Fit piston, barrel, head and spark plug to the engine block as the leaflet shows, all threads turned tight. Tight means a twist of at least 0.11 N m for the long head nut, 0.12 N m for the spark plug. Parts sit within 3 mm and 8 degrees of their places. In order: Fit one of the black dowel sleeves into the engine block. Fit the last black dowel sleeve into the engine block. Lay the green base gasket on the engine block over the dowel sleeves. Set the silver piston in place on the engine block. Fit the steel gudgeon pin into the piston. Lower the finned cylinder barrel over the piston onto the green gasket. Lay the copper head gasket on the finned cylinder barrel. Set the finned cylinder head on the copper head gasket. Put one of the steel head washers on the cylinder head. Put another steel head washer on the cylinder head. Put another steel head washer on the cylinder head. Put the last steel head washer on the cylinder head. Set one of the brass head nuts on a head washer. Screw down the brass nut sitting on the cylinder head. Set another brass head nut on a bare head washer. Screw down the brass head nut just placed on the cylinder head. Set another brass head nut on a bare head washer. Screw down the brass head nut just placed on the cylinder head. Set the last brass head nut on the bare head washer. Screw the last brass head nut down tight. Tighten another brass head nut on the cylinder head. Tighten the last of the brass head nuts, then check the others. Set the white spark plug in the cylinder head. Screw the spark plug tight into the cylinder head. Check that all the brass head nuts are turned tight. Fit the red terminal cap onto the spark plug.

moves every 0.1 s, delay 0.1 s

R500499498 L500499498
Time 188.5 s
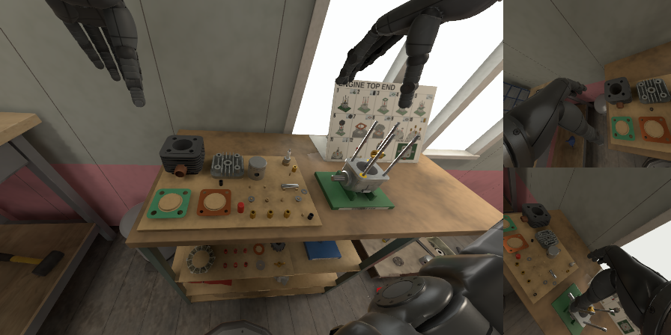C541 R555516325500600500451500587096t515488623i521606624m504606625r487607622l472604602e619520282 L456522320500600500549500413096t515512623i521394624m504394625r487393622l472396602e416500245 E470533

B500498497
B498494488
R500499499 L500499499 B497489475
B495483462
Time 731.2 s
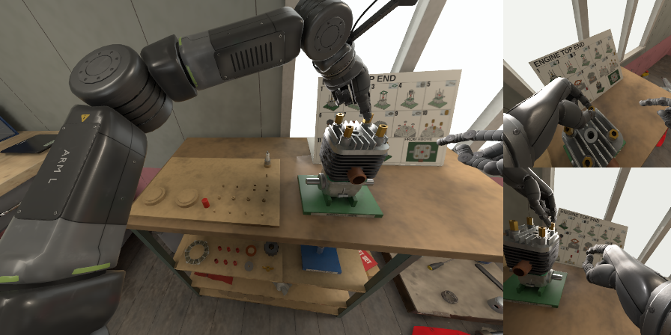C539 R592555306468582547530462587000t533578594i529610621m505540564r490538559l478537555e624519187 L563539340545587478454501411000t516463623i517447624m507454563r490457556l478458551e453512314 E525530

hold
L498500500t503470486i505526485m500501500l500500501
L497497500t501486494i502511494m500502504r500501504l501502504
L497496500t499504500i499493500m499500506r500500507l501501504
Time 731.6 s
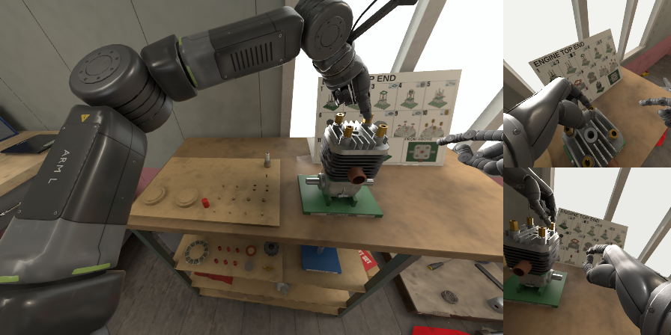C539 R592555306468582547530462587000t533578594i529610621m505540564r490538559l478537555e624519187 L563539340544587477454501411000t516463623i517447624m507455564r490457556l478458551e453512314 E525530

L498493500t499511501i498486501m499501509r500502509l501502506
L499487500t499512501i498485502l501502504
L500485499t499510501i499490501m500501504
L500489498t500503500i500497500m500500502l500500502
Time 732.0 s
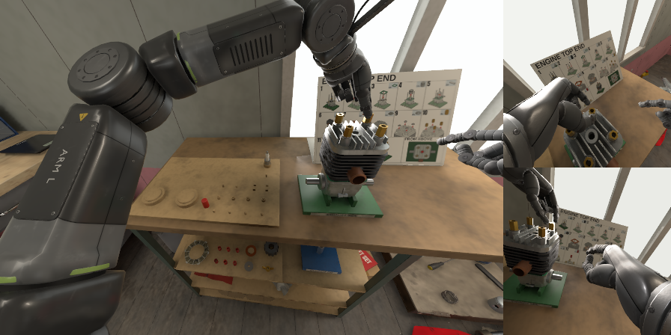C539 R591555306468582547530462587000t533578594i529610621m505540564r490538559l478537555e624519187 L563536340544587477454501411014t515474624i515432625m506456573r490460566l479461558e454512314 E525530

Lt500499500i500501500
hold
hold
hold
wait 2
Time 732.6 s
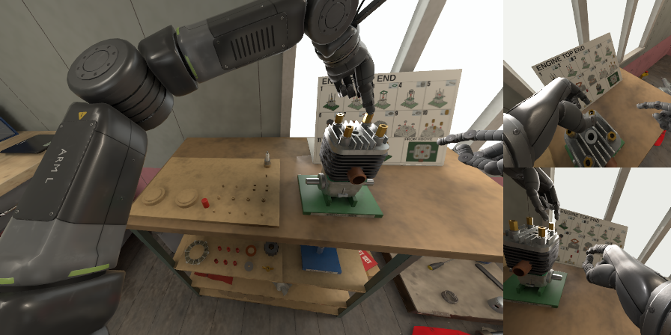C539 R591555306468582547530462587000t533578594i529610621m505540564r490538559l478537555e624519187 L563534340544587477454500411015t515474624i515432625m506457574r490460566l478461560e454511313 E525530

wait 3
L496499496499497497500i500501500e493496498
L492499493499494494500
L486498490499489491500
L483497487498486488500
L482497485498484486500
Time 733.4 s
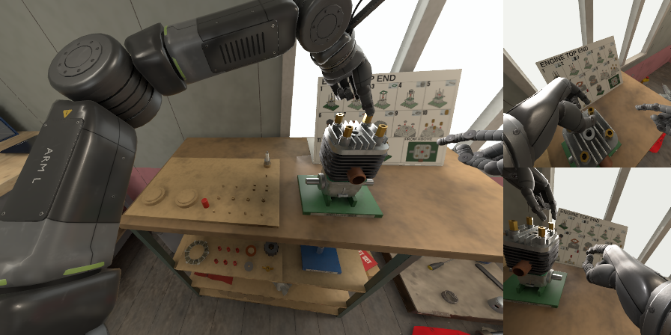C539 R591555306468582547530462587000t533578594i529610621m505540564r490538559l478537555e624519187 L561534337554582482464503407015t515474624i515432626m506457574r490460566l478461560e446508312 E525530

L482498485498484486500
L482498484497484486500
L482497484497483486500
L482498484497483486500e486493492
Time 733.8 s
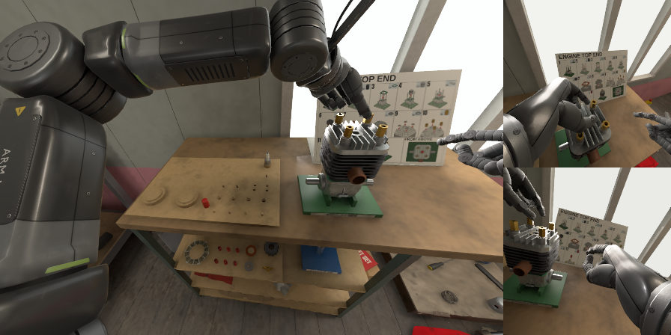C539 R591555306468582547530462587000t533578594i529610621m505540564r490538559l478537555e624519187 L555533332572569493486505401015t515474624i515433626m506457574r490460566l478461560e436505309 E525530

L483498484497483486500
L484498485497484487500
L486499486498486489500
L490506490499490492500
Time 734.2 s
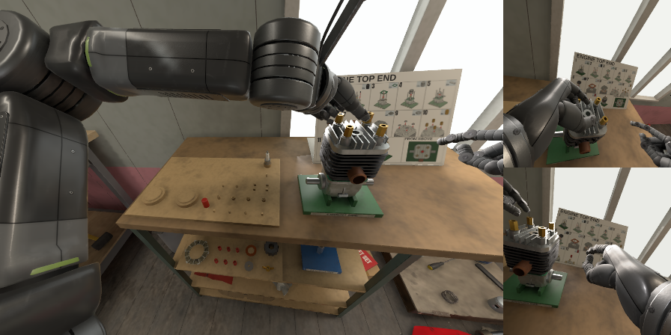C539 R591555306468582547530462587000t533578594i529610621m505540564r490538559l478537555e624519187 L549531327582556507507503400015t515474624i515433626m506457574r490460566l478461560e434503307 E525530

L494512495499495495500
L497510498
hold
hold
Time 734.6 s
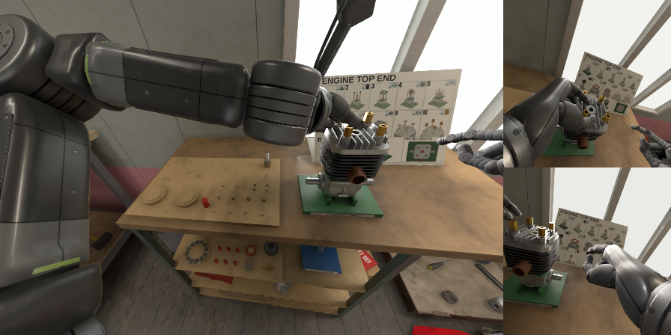C539 R592555306468582547530462587000t533578594i529610621m505540564r490538559l478537555e624519187 L547535325586550514516500401015t515474624i515433626m506457574r490460566l478461560e434504308 E525530

hold
L499505499
L499512500
L499515500e504512509
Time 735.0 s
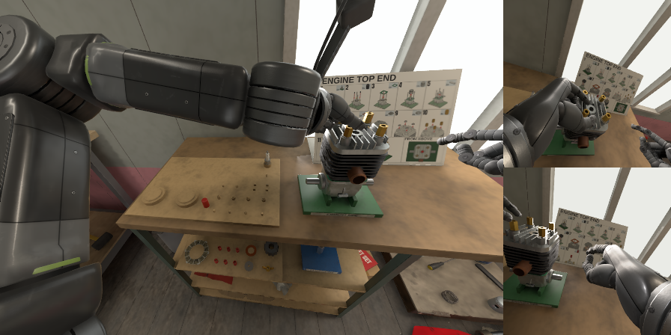C539 R591555306468582547530462587000t533578594i529610621m505540564r490538559l478537555e624519187 L547535324586550514516500401015t515474624i515433626m506457574r490460566l478461560e434505308 E525530

L499512499e503512509
L498507499e502509506
Le501505503
hold
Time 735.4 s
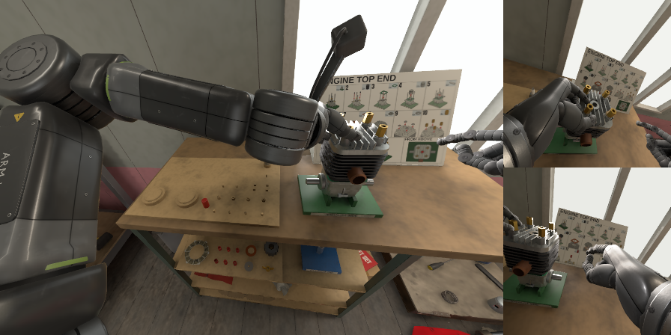C539 R592555306468582547530462587000t533578594i529610621m505540564r490538559l478537555e624519187 L547541324586550514516500401015t515474624i515433626m506457574r490460566l478461560e435509311 E525530

hold
hold
L499499501t500495500i500505500
L498499501
L498499501t500495500i500506500
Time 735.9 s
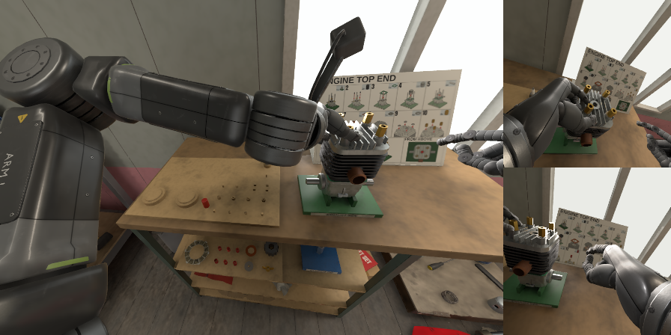C539 R592555306468582547530462587000t533578594i529610621m505540564r490538559l478537555e624519187 L547541325586550514516500401013t515473624i515434626m506456574r490460566l478461560e435509311 E525530

Lt500496500i500506500
Lt500496500i501506500
Lt500496500i501506500
Lt500499500i500503499
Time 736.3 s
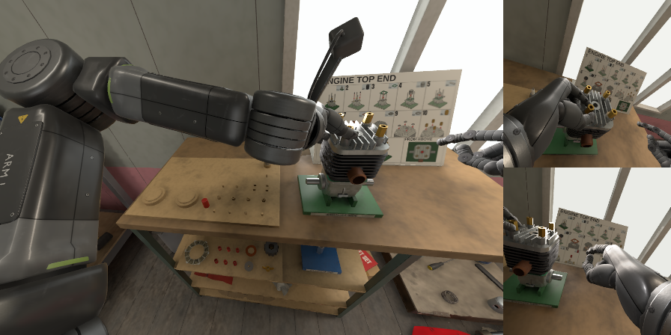C539 R592555306468582547530462587000t533578594i529610621m505540564r490538559l478537555e624519187 L547541325586550514516500401004t515467624i516441626m506456574r490460566l478461560e434509311 E525530

Lt500492498i501510497m500500499r500500499l500500499
Lt502484494i503517493m500500497r500500497l501500497
Lt502479492i504522491
Lm500500497r500500497l501499497
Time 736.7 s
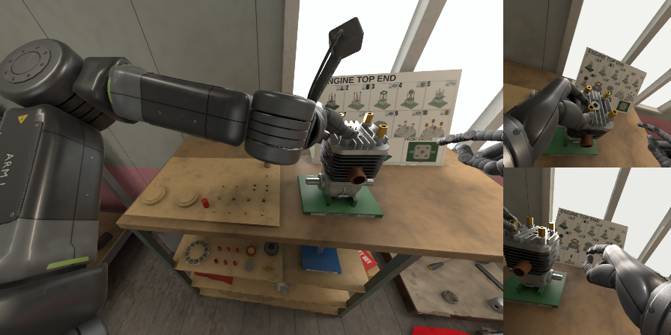C539 R592555306468582547530462587000t533578594i529610621m505540564r490538559l478537555e624519187 L547541325586550514516500401001t515466624i516442626m506456573r490460564l479461558e434509311 E525530

Lt502479492i504522490m500500497r500500497
Lm500500497l500500498
Lm500500497r500500497l500500498
hold
L499498499500501500500i504522491m500500497r500499497l500499498
L498498500500504500500
